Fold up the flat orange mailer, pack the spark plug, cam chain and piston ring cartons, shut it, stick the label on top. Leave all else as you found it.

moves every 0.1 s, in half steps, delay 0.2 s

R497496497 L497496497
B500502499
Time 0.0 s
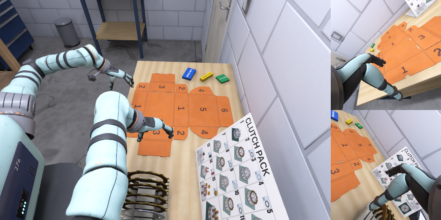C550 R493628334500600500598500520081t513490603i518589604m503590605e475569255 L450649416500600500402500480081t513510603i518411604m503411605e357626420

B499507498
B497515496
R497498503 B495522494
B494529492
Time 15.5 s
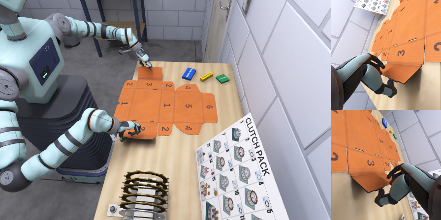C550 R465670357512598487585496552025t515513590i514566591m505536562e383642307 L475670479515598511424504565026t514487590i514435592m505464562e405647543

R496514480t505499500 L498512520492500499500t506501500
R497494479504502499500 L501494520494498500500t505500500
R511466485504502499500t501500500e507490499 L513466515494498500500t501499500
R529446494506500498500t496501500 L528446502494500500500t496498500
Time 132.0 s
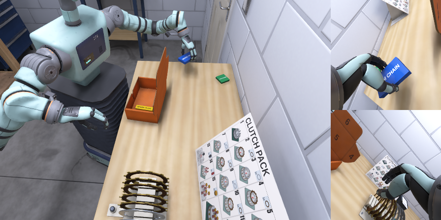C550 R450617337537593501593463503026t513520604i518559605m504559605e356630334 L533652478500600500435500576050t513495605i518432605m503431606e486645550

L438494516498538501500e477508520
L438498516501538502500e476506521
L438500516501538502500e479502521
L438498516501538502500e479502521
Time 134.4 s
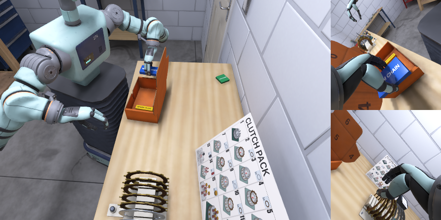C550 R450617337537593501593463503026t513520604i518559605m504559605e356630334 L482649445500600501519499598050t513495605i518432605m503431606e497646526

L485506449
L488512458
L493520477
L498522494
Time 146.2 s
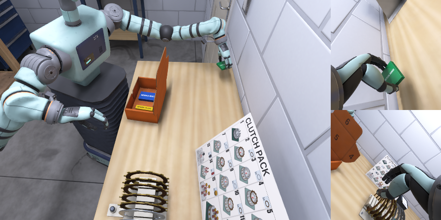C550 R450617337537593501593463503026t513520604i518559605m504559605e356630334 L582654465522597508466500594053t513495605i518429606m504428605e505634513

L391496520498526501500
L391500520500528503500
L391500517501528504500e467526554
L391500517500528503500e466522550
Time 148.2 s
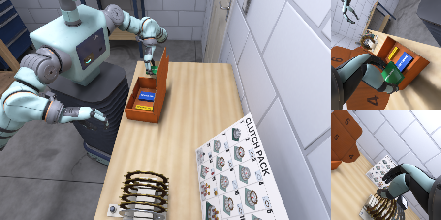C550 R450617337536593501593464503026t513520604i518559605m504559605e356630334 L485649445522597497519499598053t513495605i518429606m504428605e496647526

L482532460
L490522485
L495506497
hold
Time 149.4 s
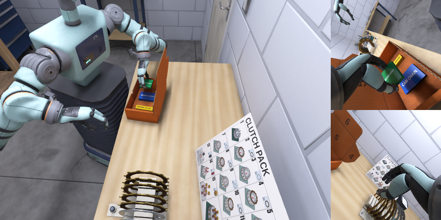C550 R450617337537593501593463503026t513520604i518559605m504559605e356630334 L478655429522598496519500598053t513495605i518429606m504428605e495653510

L498554501
L498570504e449562520
L498572504e444560521
L497558503
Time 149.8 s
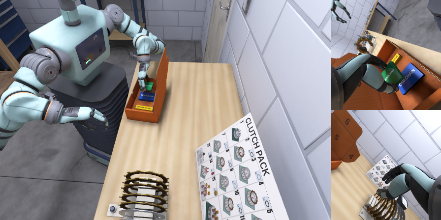C550 R450617337537593501593463503026t513520604i518559605m504559605e356630334 L478661429522598496519500598053t513495605i518429606m504428605e491657512

L497538503
L500518503
L500504503
hold
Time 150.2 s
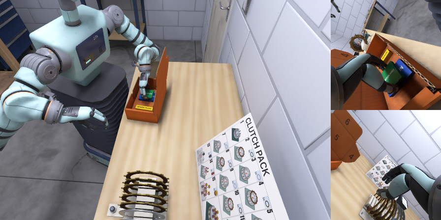C550 R450617337537593501593463503026t513520604i518559605m504559605e356630334 L478674429522598496519500598053t513495605i518429606m504428605e482667516

hold
Lt500495500i500503500m500502500
Lt499500500i500501500m500501500
Lt500501500i500499500m500499500
Lt500501500i500498500m500498500
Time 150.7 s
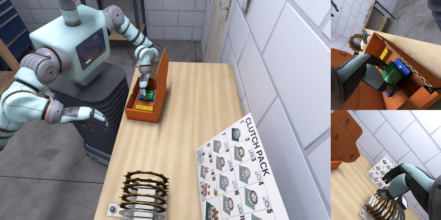C550 R450617337537593501593463503026t513520604i518559605m504559605e356630334 L478675429522598496519500598054t513495605i518428606m504428605e481667516

Lt500502500i500497500m500497500
Lt500503500i500497500m500497500
Lt500504500i500495500m500494500
hold
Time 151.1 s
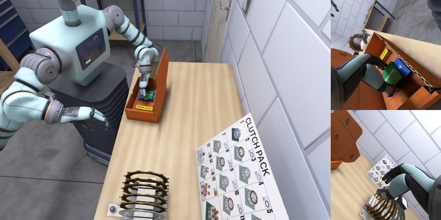C550 R450617337537593501593463503026t513520604i518559605m504559605e356630334 L478675429522598496519500598059t513497605i518426606m504426605e481667516

hold
Lm500499500
L498490501i500499500
L498474501
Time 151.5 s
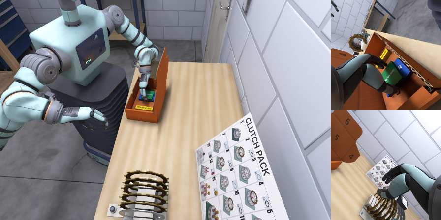C550 R450617337537593501593463503026t513520604i518559605m504559605e356630334 L478675429522598496519500598067t513501605i518422606m503421605e481667516

L500458503
L500442503
L494430505e540458476
L487424509e543450476
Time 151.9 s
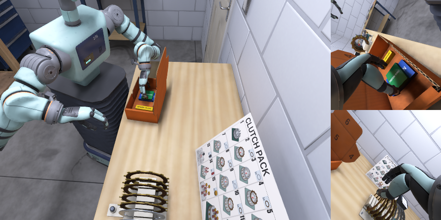C550 R450617337537593501593463503026t513520604i518559605m504559605e356630334 L478669429522598496519500598067t513501604i518421606m503421605e485664515

L482422513e548438480
L482420516e551426480
L482422516e545424482
L482432513e537428484
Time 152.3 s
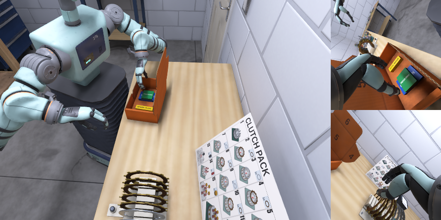C550 R450617337537593501593463503026t513520604i518559605m504559605e356630334 L475652430522597496519500598067t513501604i518421606m503421605e495653510

L487452509e523448490
L494476505e509478495
hold
hold
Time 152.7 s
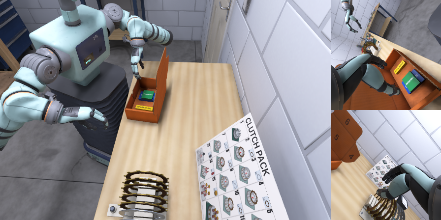C550 R450617337537593501593463503026t513520604i518559605m504559605e356630334 L472640432522597496519500598067t513501604i518421606m503421605e503638507

hold
B497498503
B490491511
B480480522
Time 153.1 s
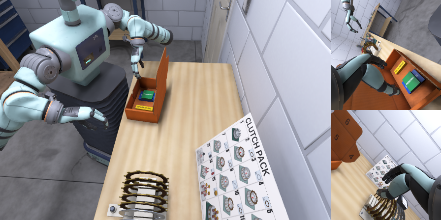C550 R450617337537593501593463503026t513520604i518559605m504559605e356630334 L473640432522598496519500598067t513501604i518421606m503421605e503637507

B470471532
B462464540
B459460544
B459459545
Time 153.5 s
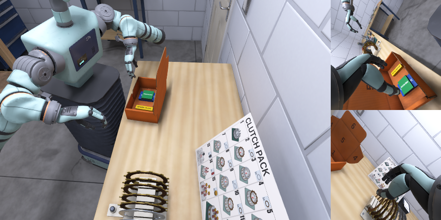C550 R447617338536593504593464510026t513520604i518559605m504559605e353630328 L462640435522598497512500599067t513501604i518421606m503421605e490637510

B461462542
B467468536
B475476527
B485486516
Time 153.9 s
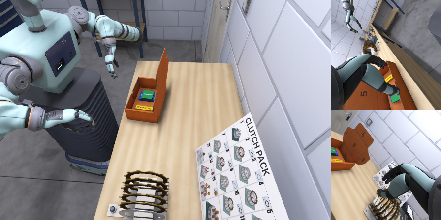C550 R439617336536593509590463522026t513520604i518559605m504559605e348630315 L441640434522597500499500600067t513501604i518421606m503421605e460637513

hold
hold
hold
hold
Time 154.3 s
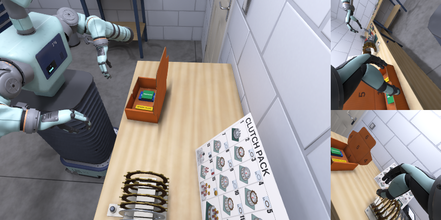C550 R437617336535593510589463526026t513520604i518559605m504559605e347630310 L435640434522597501494500600067t513501604i518421606m503421605e447638514

hold
hold
hold
hold
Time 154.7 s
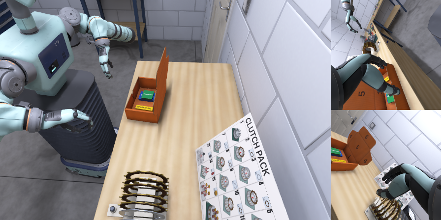C550 R438617336535593510589463526026t513520604i518559605m504559605e347630310 L436640434522598501495500600067t513501604i518421606m503421605e448637514

hold
hold
R504500507t500495500i500505500m500505500 L506500498498486501500t500496500i500502500m500504500
R512506514t500489500i500510500m500510500 L512502492495470504500t500490500i500508500m500510500
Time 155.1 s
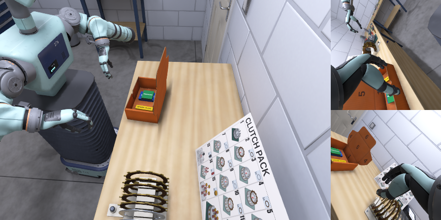C550 R438617336535593510589463526026t513520604i518559605m504559605e347630310 L436640434522598501495500600067t513501604i518421606m503421605e447637514

R521510519504502502500i500510500m500510500 L519504492495464504500t500488500i500510500m500512500
R529514522508502503500 L526508488495464504500t500489500i500510500m500510500e504500489
R538516526515504505500 L534510484495464504500t500496500i500503500m500505500e501506483
R542520527519506507500 L537512482495464504500t500497500i500504500m500503500
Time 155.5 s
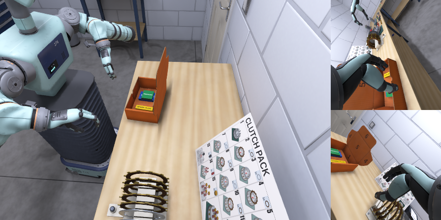C550 R442619339534593512590464524044t512511604i518568605m504568605e349629310 L440641432519598503473502596049t513492605i518429606m504431605e448635513

R542522527521506509500 L540512482495466504500t500498500i500501500
R542522527521506509500 L538512480494466505500t500494499i500504499m500503499
R542520527521506509500 L540512482494464505500t500499500i500502500m500501500
R543522529521506509500e546518508 L541512480495464504500i500501500m500499500e500506476
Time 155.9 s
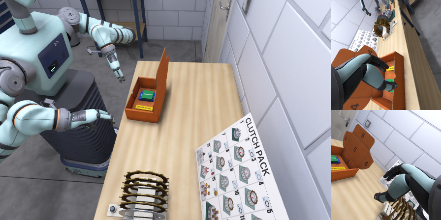C550 R451625345529593524593467516047t512509604i518569605m504570605e356628309 L448645428514599505448503586041t513487605i518433606m504435605e449636509

R543522529521506509500e547524512 L541512480495466504500e499508472
R543522529519508507500 L540512479495466504500m500499500
R542522527519508507500 L540512482494464502500
R540522529521506509500 L540514482494464502500
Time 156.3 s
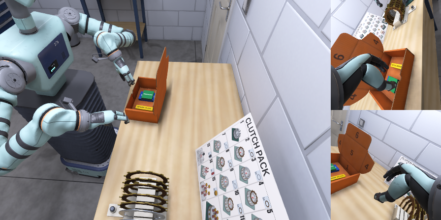C550 R461630351524590537596472507048t512509604i518569605m504570605e365630310 L458648423508600505427503569039t513486605i518435606m504434605e449636504

R542524527521506509500 L540514482495466504500
R543524526519506507500 L537516482495466504500
R546522523519506507500 L532524485495464504500
R550518518521508509500 L526532488495466504500
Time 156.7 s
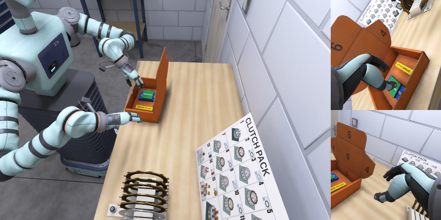C550 R471636357520585550598478498048t512509604i518569605m504570605e374635314 L467652418504600503412502547039t513486605i518435606m504434605e450636498

R552516511521508509500 L518538493496470501500
R552516505519506507500 L509544498496474501500
R554514501519506507500 L501546502497484503500
R554512501519508507500e548516535 L500546503
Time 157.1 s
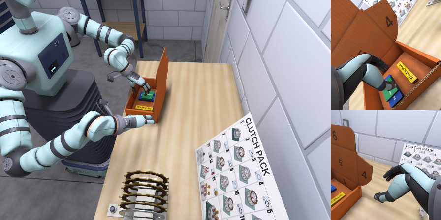C550 R482641360517577562599486491048t512509604i518569605m504570605e384639319 L472660415501600501403501523039t513486605i518435606m504434605e449638493

R555514503521508509500 L500546503
R554514504521508509500 L498546501
R546512516516506507500 L498544501
R537510531512506505500 L498540501
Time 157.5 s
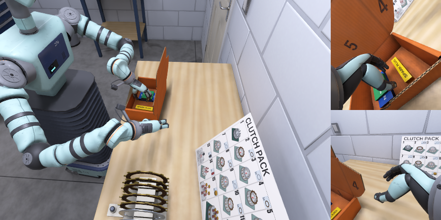C550 R495644361515567572599495484048t512509604i518569605m504570605e394642326 L473671415500600500402500519039t513486605i518435606m504434605e446643493

R521506540508504503500 L498532501
R507502542503502500500 L498526501
R502496536 L497520503
R499498527 L497518503500500500500
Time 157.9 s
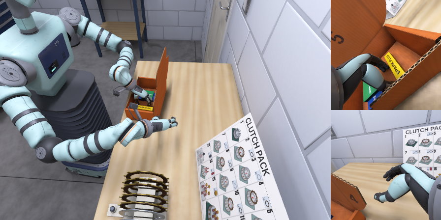C550 R502647367514561578598501481048t512509604i518569605m504570605e401642332 L473680415500600500402500519039t513486605i518435606m504434605e444647493

R500500516 L500520503
hold
hold
Lt500501501
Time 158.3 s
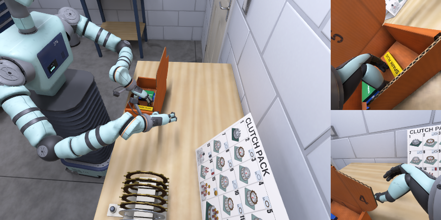C550 R501647372515562577598500481048t512509604i518569605m504570605e402643333 L473680415501600499402501519039t512486604i517434605m504434605e444647494

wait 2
R503498500
R506498500 Lt501501500i501499500
Lm500499501
hold
